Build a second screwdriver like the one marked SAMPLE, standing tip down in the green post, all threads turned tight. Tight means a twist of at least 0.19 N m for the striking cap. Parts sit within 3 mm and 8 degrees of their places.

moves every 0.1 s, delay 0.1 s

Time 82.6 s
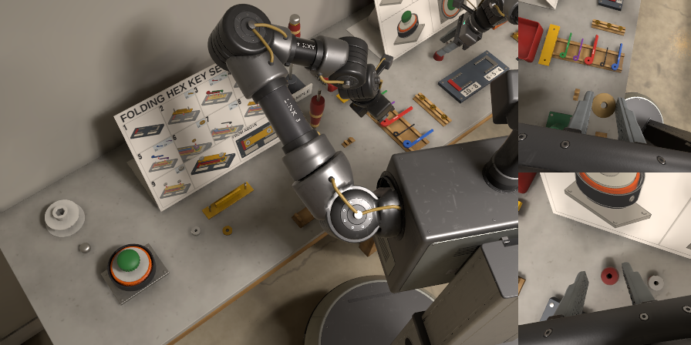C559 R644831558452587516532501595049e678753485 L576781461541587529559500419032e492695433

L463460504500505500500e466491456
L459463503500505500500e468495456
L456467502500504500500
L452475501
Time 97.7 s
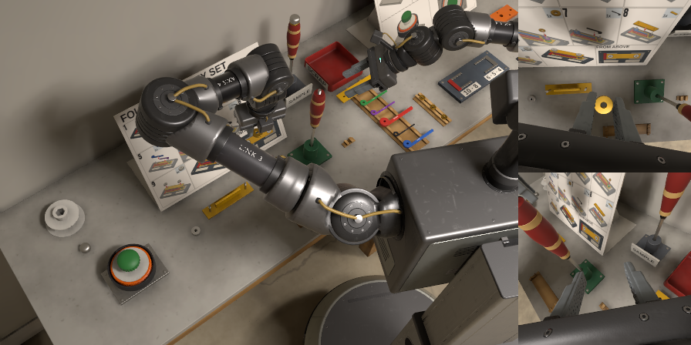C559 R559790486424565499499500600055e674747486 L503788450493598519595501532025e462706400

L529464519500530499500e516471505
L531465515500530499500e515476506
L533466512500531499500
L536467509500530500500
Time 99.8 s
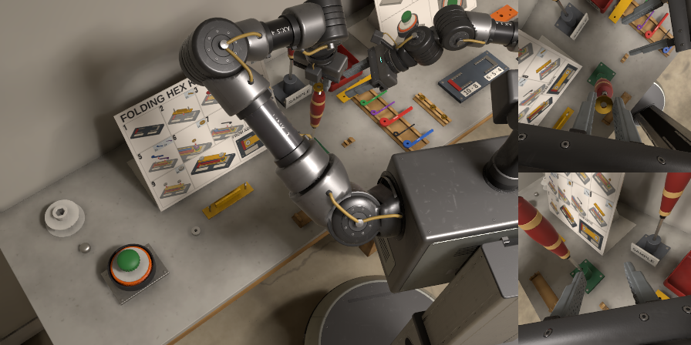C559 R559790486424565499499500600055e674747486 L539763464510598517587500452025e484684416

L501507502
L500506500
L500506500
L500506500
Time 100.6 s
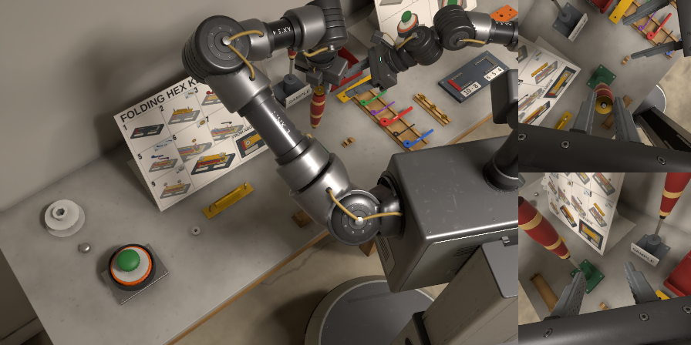C559 R559790486424565499499500600055e674747486 L540768466510598518588500452025e484686419

L500500500
hold
hold
L500503500
L501506500
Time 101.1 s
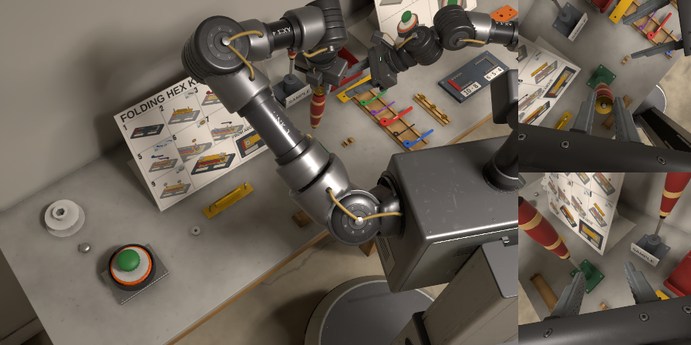C559 R559790486424565499499500600055e674747486 L540769466510598518588500452025e484687419

L501506500
hold
hold
L500500499500500500523
hold
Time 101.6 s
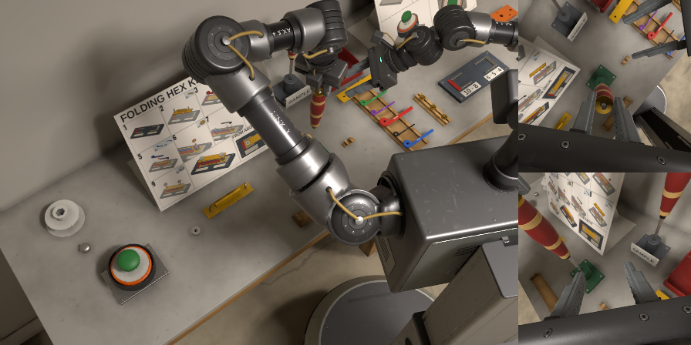C559 R559790486424565499499500600055e674747486 L540770466510598518588500452025e484688420

hold
hold
L500500500
hold
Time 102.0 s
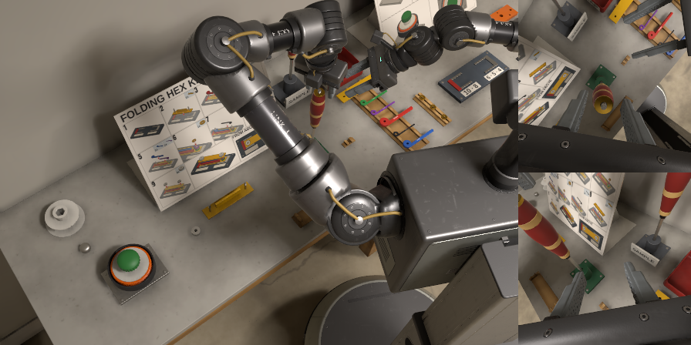C559 R559790486424565499499500600055e674747486 L540770466510598518588500452048e484688420

L499500499
L494498491
L487496482500499500500
L474497473500498500500
L462501470500496500500e469508461
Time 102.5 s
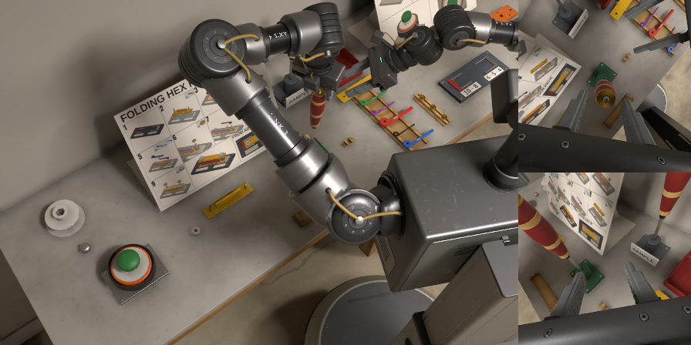C559 R559790486424565499499500600055e674747486 L538770463510598518588500452048e481688417

L453510474500493500500e466516460
L449517481499491500500e468523464
L449522487498489500500e472527471
L450524490498487501500e476527474
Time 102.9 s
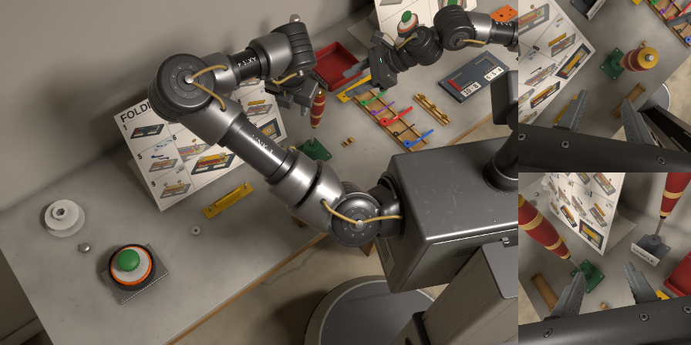C559 R559789485424565499499500600055e674747486 L521773452509598519592500460048e468694402

L451526491498486501500e480527476
L450527490497486502500
L450526490497486501500
L451526489497486501500
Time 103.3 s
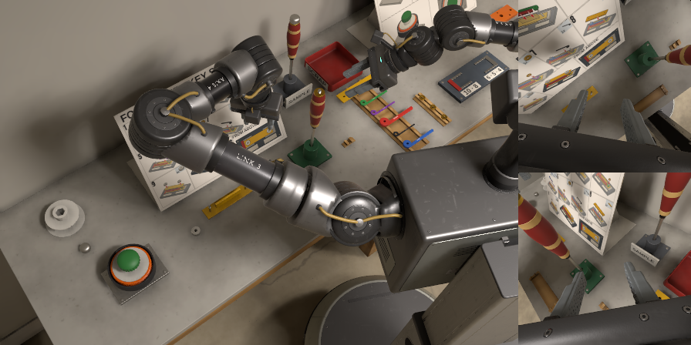C559 R559790486424565499499500600055e674747486 L501783449505598517597499477048e459705391

L451525488498486501500
L452525487498486501500
L452524485498486501500e491522475
L451524483497486501497e493519477
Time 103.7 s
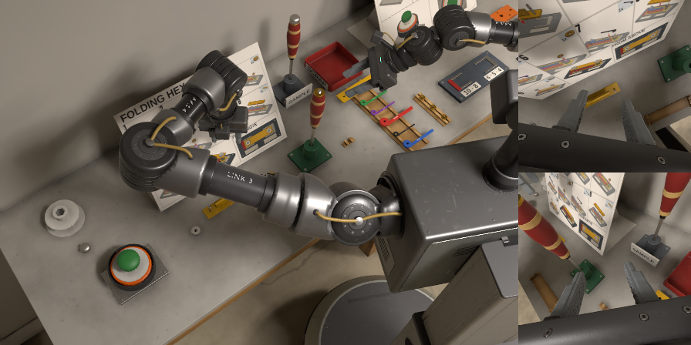C559 R559790486424565499499500600055e674747486 L481793444502599514600499496048e453716381

L451522482498486501497e495519478
L452522481498486501500
L453521480498486500500
L453521479497486500500
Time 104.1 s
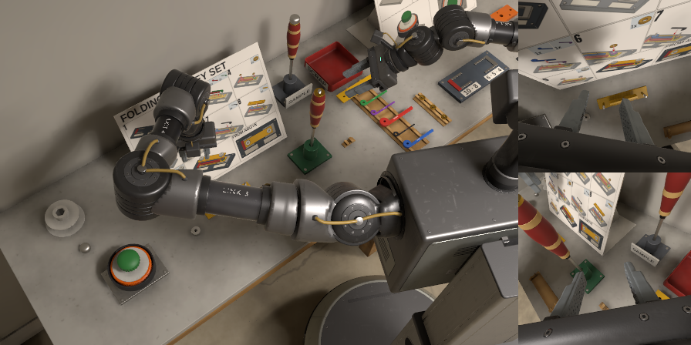C559 R559790486424565499499500600055e674747486 L462803437499599510599499515045e451724372

L453520478497486500500
L454519477498486500500
L454518475498486500500
L454518474498486500500
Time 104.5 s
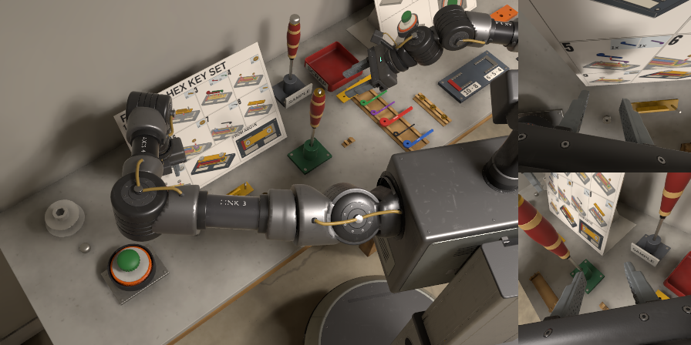C559 R559790486424565499499500600055e674747486 L443811428499600506594499534045e450731365

L455517473498486500500
L455516472498486500500
L455516471498486500500
L455516470498487500500
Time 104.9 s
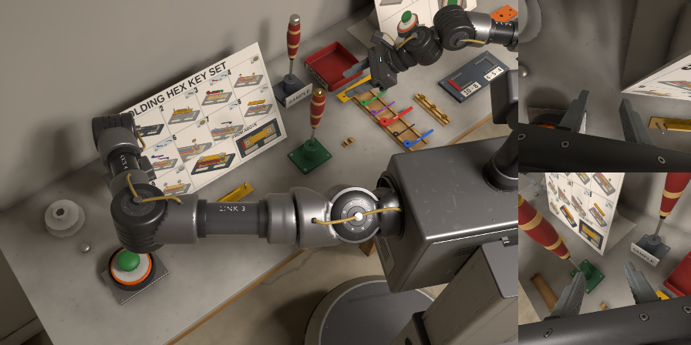C559 R559790486424565499499500600055e674747486 L425819417499600503586499552045e450735362

Re500500499 L455516469498490500500e500506510
L455516468499492500500
L457516468499495500500
L460515470500497500500
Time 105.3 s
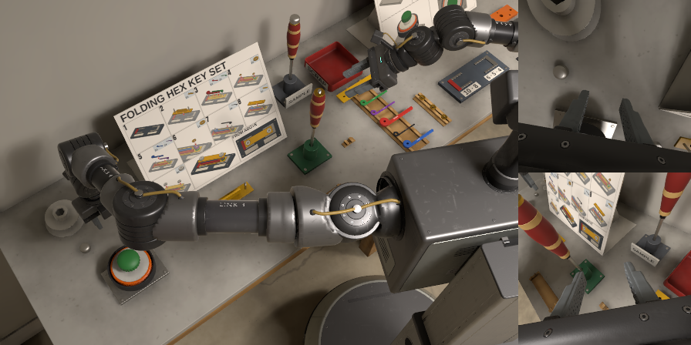C559 R559790486424565499499500600055e674747486 L407826404500600500577500564045e450737365

L469512478e502515527
L480510486500500501500e502515520
L491506495e501511512
L497502499
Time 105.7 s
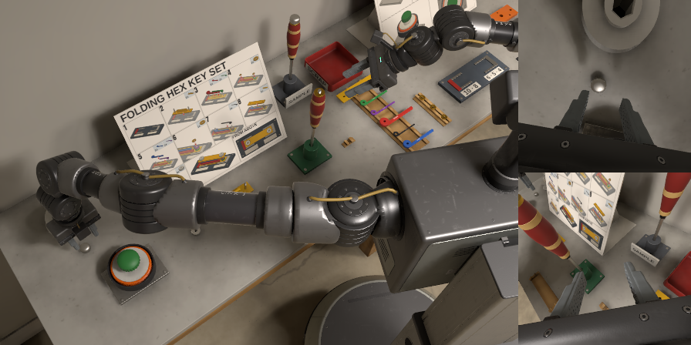C559 R559790486424566499499500600055e674747486 L394831394501600500575499566045e450742375

hold
hold
hold
hold
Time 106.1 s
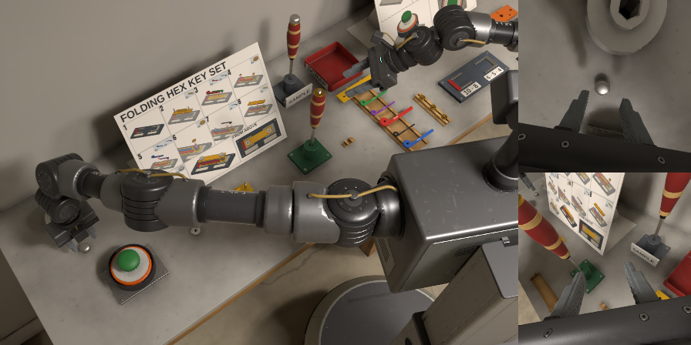C559 R559790486424565499499500600055e674747486 L393832393500600500575500566045e450743376

L500500501
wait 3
L498504499
L496508499
L496513499
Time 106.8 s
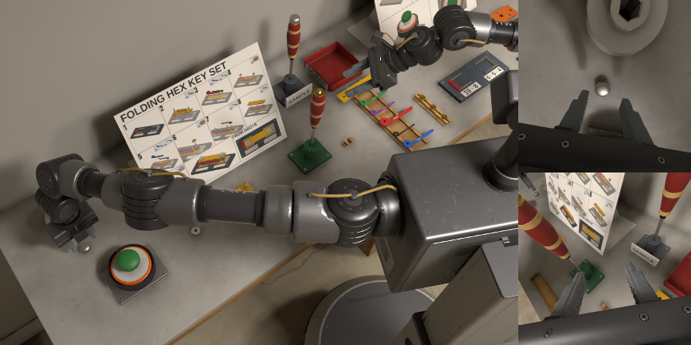C559 R559790486424565499499500600055e674747486 L393833393500600500575500566045e451743377

L497516500
L499517499
L500515500
L500511500
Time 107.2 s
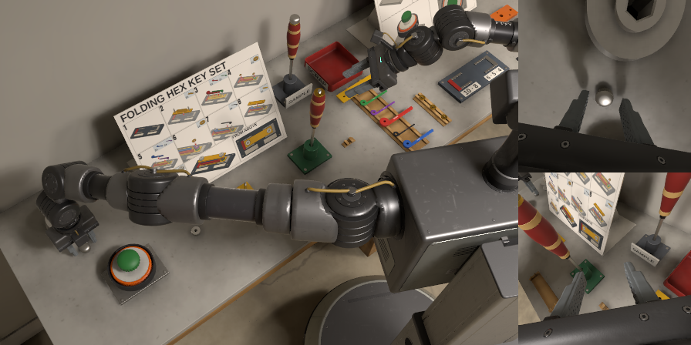C559 R559790486424565499499500600055e674747486 L392839393500600500575500566045e452748381

L500507500
L500503500
hold
hold
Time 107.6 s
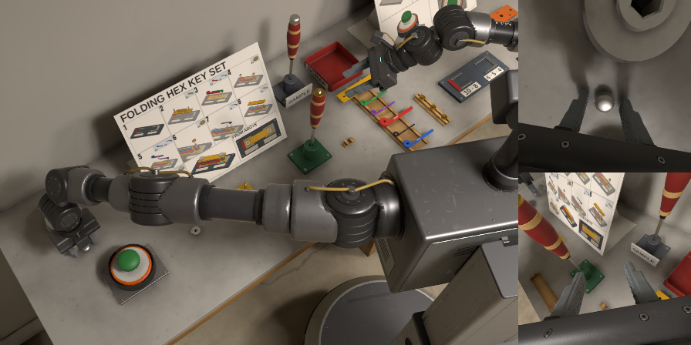C559 R559790486424565499499500600055e674747486 L392842393500600500575500566045e452751381

L500500500500500500460
L500500500500500500460
L500500500500500500460
hold
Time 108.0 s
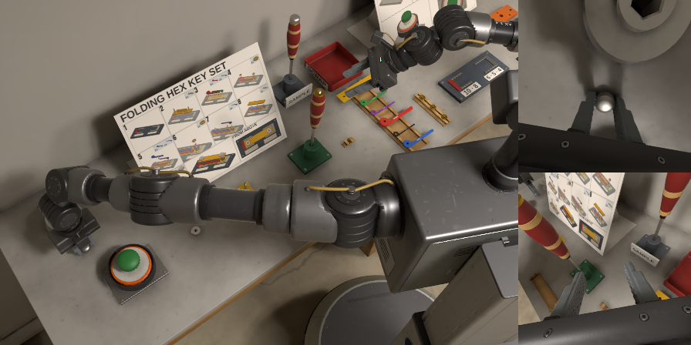C559 R559790486424565499499500600055e674747486 L392842393500600500575500566026e452751382

hold
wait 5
L501499499
hold
hold
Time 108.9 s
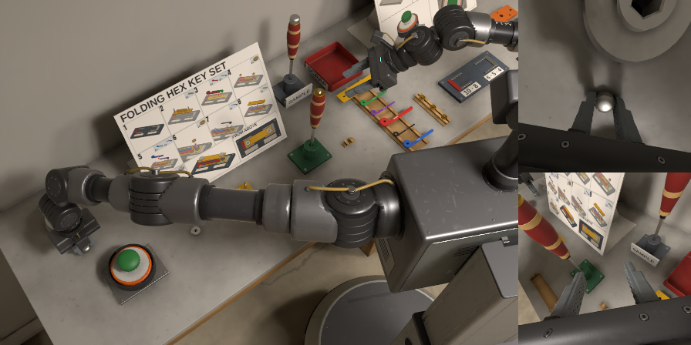C559 R559790486424565499499500600055e674747486 L392842393500600500575500566026e452751381

L500499500
hold
hold
L505492503
L513484507500499500500
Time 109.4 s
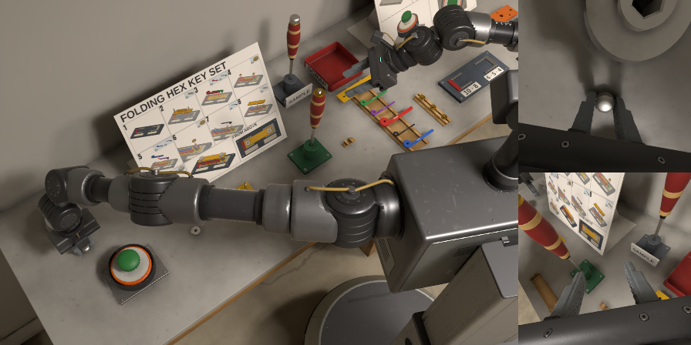C559 R559790486424565499499500600055e674747486 L392841393500600500575500566026e452751381

L525477515500496500500
L536476520500494500500
L542476525500491500500
L542478526500488500500
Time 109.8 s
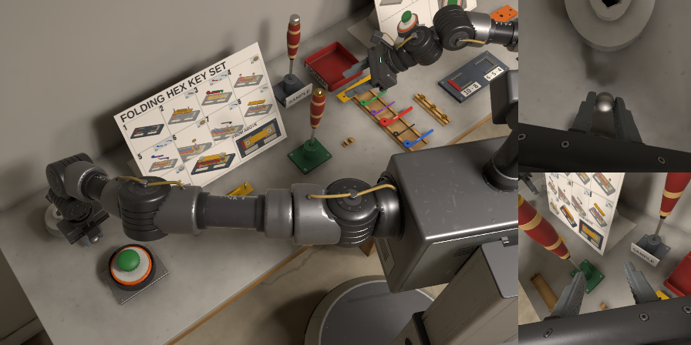C559 R559790486424565499499500600055e674747486 L400834398500600500572500569026e450742369

L541480525500485499500
L539482524500484499500
L538483522500483499500
L537484522500482499500
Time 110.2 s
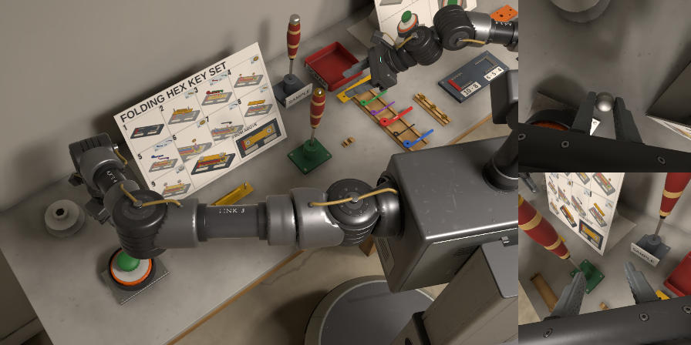C559 R559790486424565499499500600055e674747486 L417826408499600500558501582026e450739361

L537484521500481499500
L537485522500482499500
Re500500501 L535485521500483499500e500493510
Re500500501 L534485521500483499500e500488513
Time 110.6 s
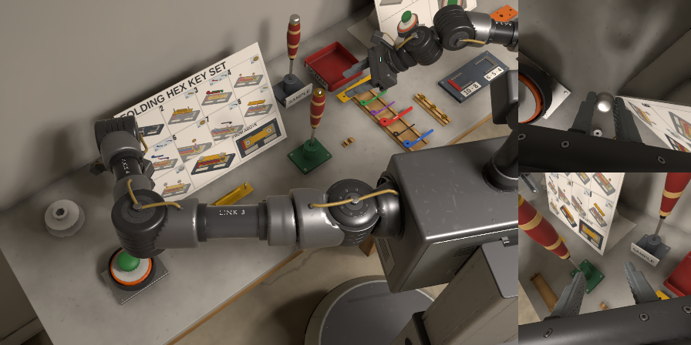C559 R559790486424565499499500600055e674747486 L431819416499600500536500593026e450738361

L534483521500483499500e501485514
L534483520500483500500e501484515
L535482520500482500500e501485518
L536482521500482500500e502482521
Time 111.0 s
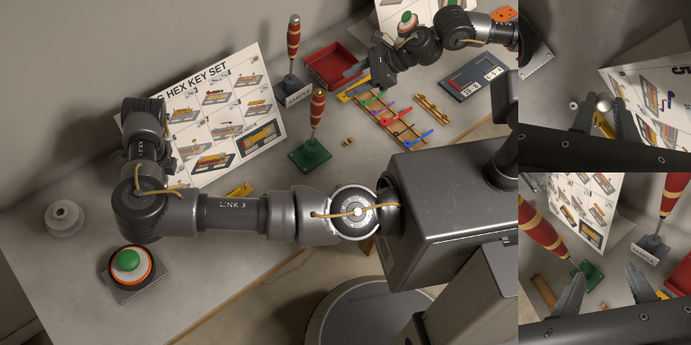C559 R559790486424565499499500600055e674747486 L445813425500600500513500599026e450733367

L536482521500482499500e503482523
L535482521500482499500
L535481521500482499500
L535481521500482499500
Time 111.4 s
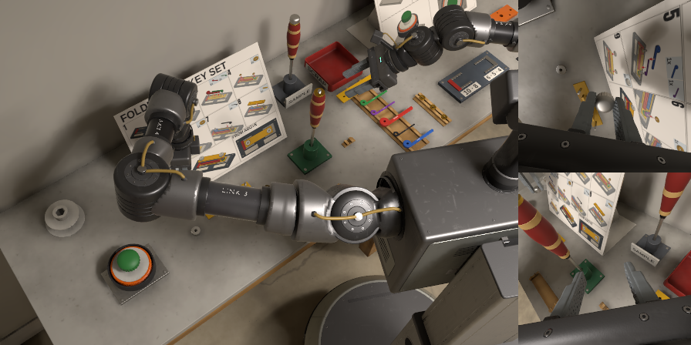C559 R559790486424566499499500600055e674747486 L459806433500600500488500599026e451726375

L535480521500482500500e508478528
L535480520500482500500e510473527
L535480520500482500500e512473528
L535480520500482499500e514473527
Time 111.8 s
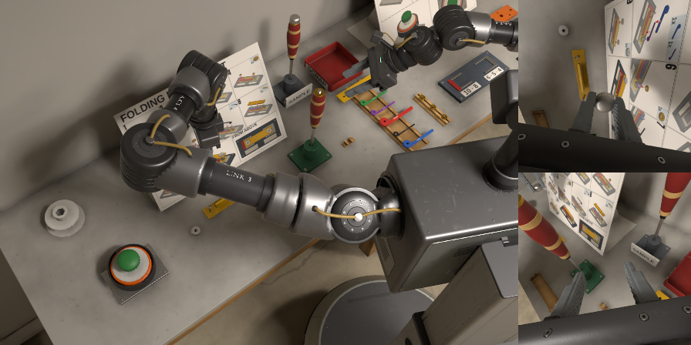C559 R559790486424565499499500600055e674747486 L473798441499600500464500593026e454717386

L534479520500482499500e516473527
L533479520500482500500e516476526
L534478519500482500500e517480526
L534478519500482500500e519478525
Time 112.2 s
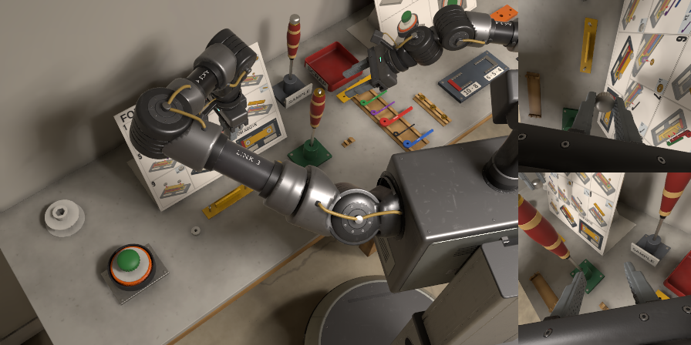C559 R559790486424565499499500600055e674747486 L486790449500600500442500581026e460707397

L534478519500482499500e523472523
L534477519500482499500e524473522
L534476518500482500500e523478521
L534476518500483500500e522482521
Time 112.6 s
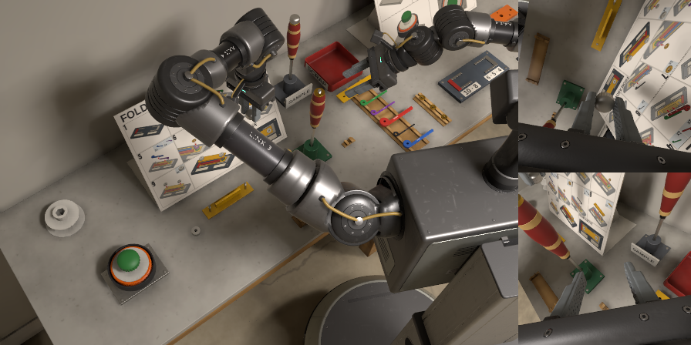C559 R559790486424565499499500600055e674747486 L500781457500600499423500564026e469697407

L533477518500483500500e524481520
L533477518500482500500e528476517
L534475518501482500500e531475515
L536473517501483500500e531478515
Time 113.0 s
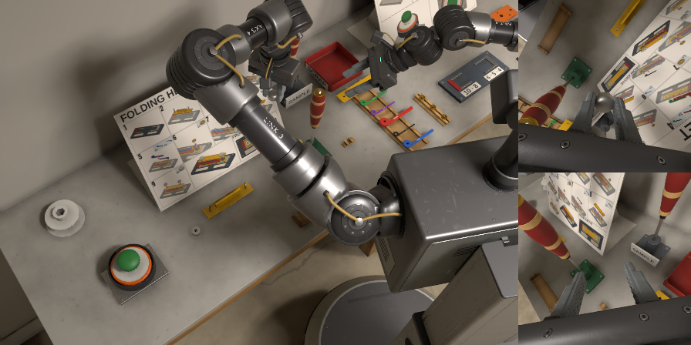C559 R559790486424566499499500600055e674747486 L513772464500600499410500543026e479689415

L539471516500485499500e531481516
L541470516500486499500e535479515
L542474511500489500500e536476509
L541481503500492500500e532480506
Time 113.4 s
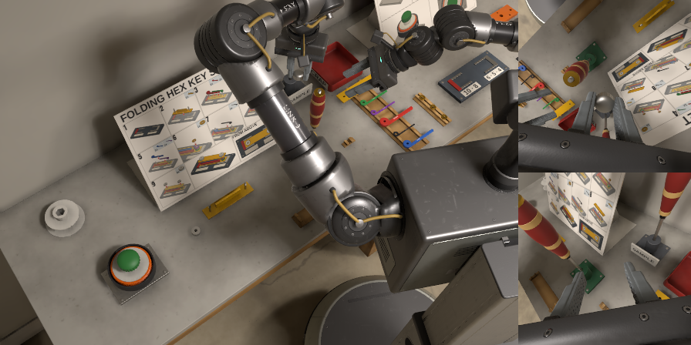C559 R559790486424565499499500600055e674747486 L528761471500600500403500523026e492680421

L529495494
L513507489
L501510491
L498506496
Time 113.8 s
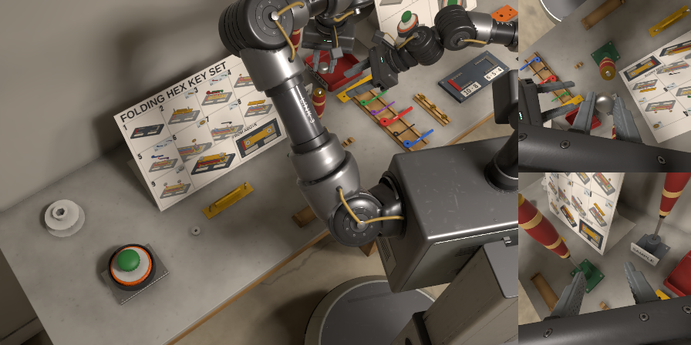C559 R560790486424565499499500600055e674747486 L541757470500600500401500516026e500675423

hold
hold
hold
hold
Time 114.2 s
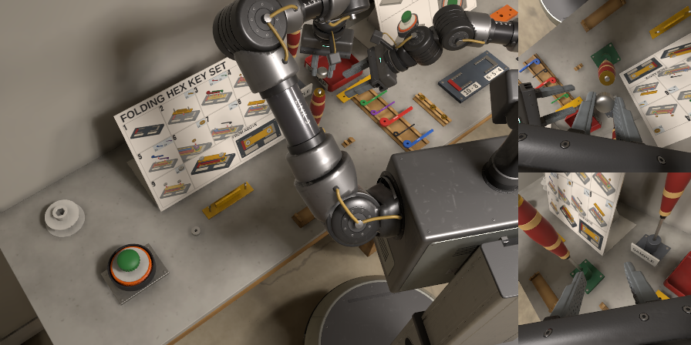C559 R559790486424565499499500600055e674747486 L540759469500600500401500516026e499676423

hold
L498500499
hold
hold
